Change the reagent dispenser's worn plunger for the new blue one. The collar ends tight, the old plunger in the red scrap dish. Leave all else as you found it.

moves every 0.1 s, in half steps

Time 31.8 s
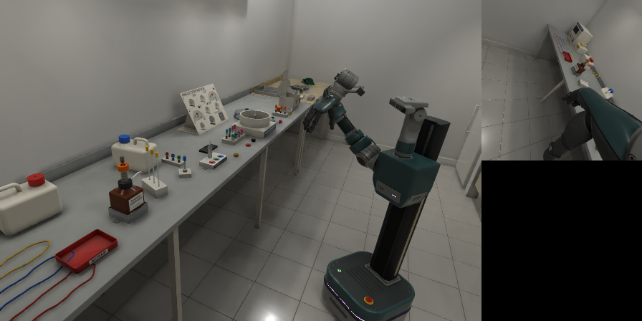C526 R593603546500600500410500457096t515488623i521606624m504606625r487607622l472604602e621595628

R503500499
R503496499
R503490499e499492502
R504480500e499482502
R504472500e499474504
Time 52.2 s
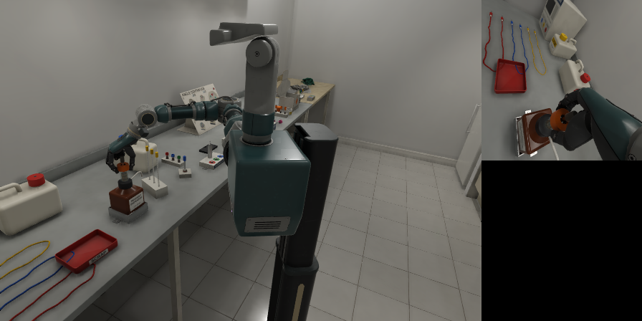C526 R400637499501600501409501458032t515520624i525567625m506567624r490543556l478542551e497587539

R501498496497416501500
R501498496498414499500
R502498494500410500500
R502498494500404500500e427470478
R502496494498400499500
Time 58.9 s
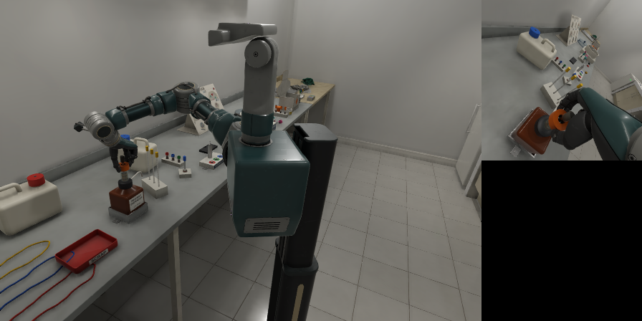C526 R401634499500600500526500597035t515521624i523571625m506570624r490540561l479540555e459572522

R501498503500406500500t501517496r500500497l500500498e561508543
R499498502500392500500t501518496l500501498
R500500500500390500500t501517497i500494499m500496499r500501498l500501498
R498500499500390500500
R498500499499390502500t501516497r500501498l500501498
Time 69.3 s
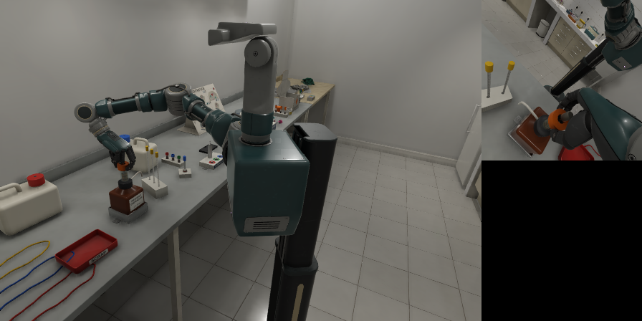C526 R401634498499600499597500476034t516521624i524571625m507569624r490543556l478542551e453573516

Rt500509498i500497499m500498499
Rt501500500i500499500m500499500
Rt500499500i500501500m500501500
R504498500503502499500t500499500i500502500m500502500
R504498500503512499500i500503500m500503500
R504500500500528500500t500499500i500503500m500503500
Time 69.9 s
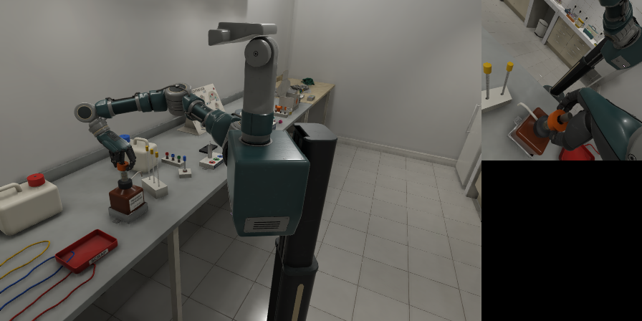C526 R401634498500600500596500473040t517517625i524573625m507571624r490543556l478542551e453573517

R503500499500562500500t499493500i500509501m500509501r500498503l501498502e519504516
R503498499502592501500t499492500m500510501r500497504l501498503
R501498498502606501500i500506500r500498506l501498505
R501498498499610502500t499499500e568512550
R501498498499610502500
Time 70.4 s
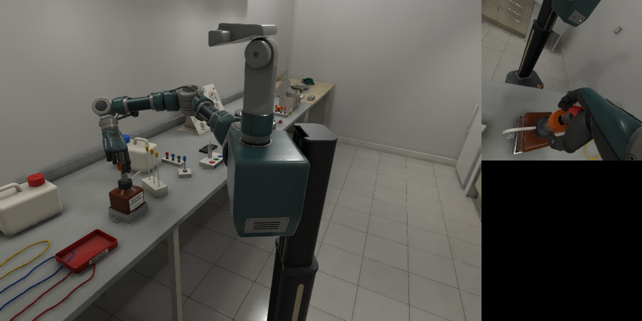C526 R400634498500600500547500411058t515509625i524582625m507582625r490540562l479539556e464575526

R501498498499610502500m500501500r500500502l500500502
R500498500499610502500r500500502
R500496500501608503500r500500502l500500502
R500496500501604503500r500500502
R501498498499598502500l501500501
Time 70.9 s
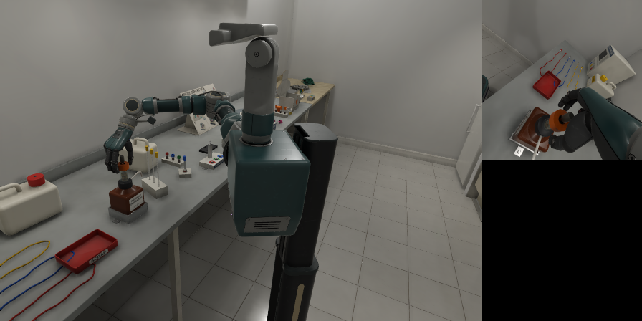C526 R400634498501600501458501409057t515510625i524583625m507583625r490540565l478539558e488583537

R501498498499592502500r500500501
R501498498501590503500
R501498498501588503500
R503498499499588502500
R502498501499588502500
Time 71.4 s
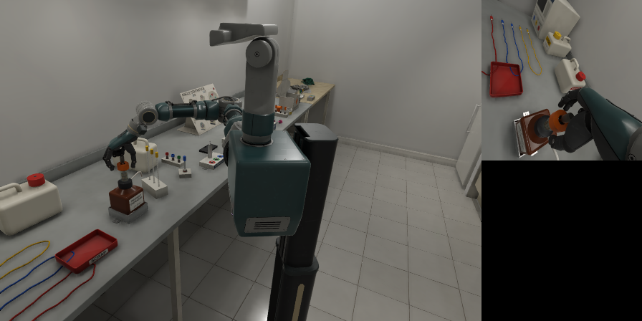C526 R400634499500600500402500480057t515510625i524583625m507583625r490540566l479539559e497588539

R502498501500590500500
R502498501500596500500
R503498499502602501500e436464484
R504498500502606501500e420452475
R504496500502608501500
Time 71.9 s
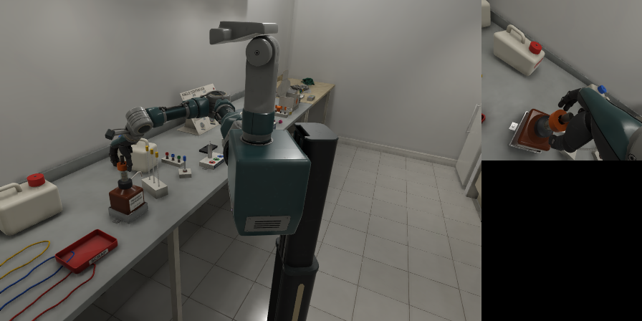C526 R400634499500600499424500565057t515510625i524583625m507583625r490540566l479539559e483580536

R504498501501610498500e404454454
R504500500501610498500
R505498498501612498500
R506498496501600498500e434484455
R506498496501576498500
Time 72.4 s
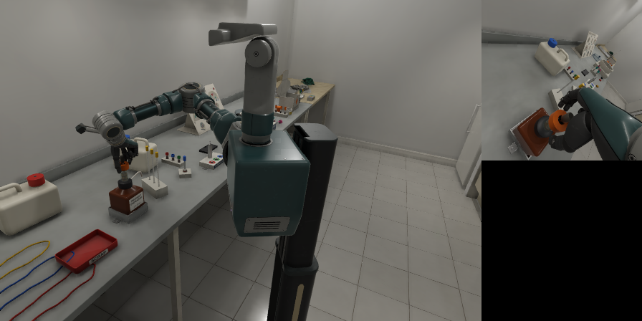C526 R401634499500600499506501600057t515510625i524583625m507583625r490540566l479539559e461572523

R505498498500552500500
R504498500500530500500
R503498499501514498500
R503498497
hold
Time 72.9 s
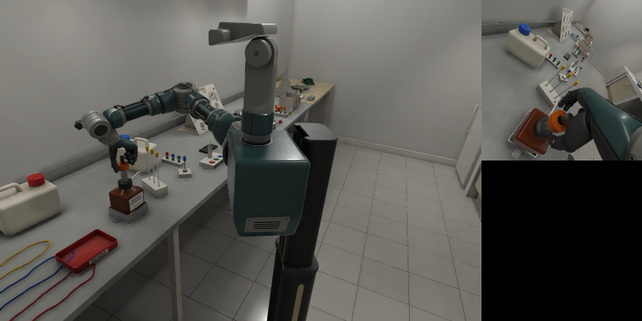C526 R401634499500600500540500592057t515510625i524583625m507583625r490540566l479539559e457572520

hold
hold
Rt500505500i500494500m500494500
R501498498t500511500i500489500m500489500
Rt500511500i500489500m500488500
R501498496t500502500i500499500m500499500
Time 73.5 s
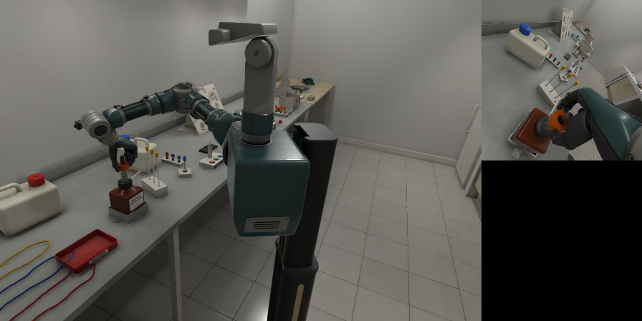C526 R401634499501600500539500592039t515518625i524572625m507572625r490540566l479539559e457572520

Rt501506499i499500500m500500499r500500499l500500499
R503498499t501511497i499497499m500498498r500500497l500500497
Rt501514497i499494499m499495498l501500497
R503498499499496502500t501513497r500500497
R502496501499482502500t502516497i500492499m500493499r500500497l501501498
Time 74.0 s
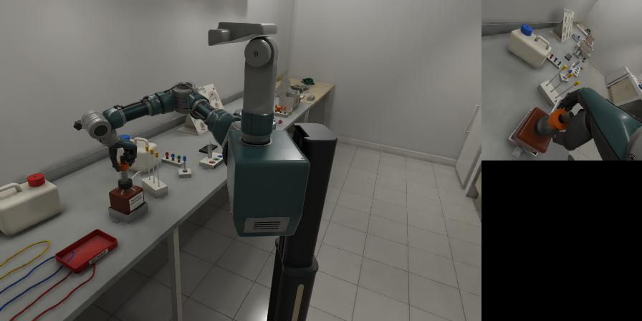C526 R401634499500600500537500593036t515521624i523572625m506571624r490540562l479539556e457572520

R504496501500462500500l500500498
R502496501500434500500t502516497i500491498r500500497l500500498e534498524
R499498502500408500500t501517497l500500498
R499498502500396500500i499493499r500501497l500501498
R500498500500394500500t501518496l500501498
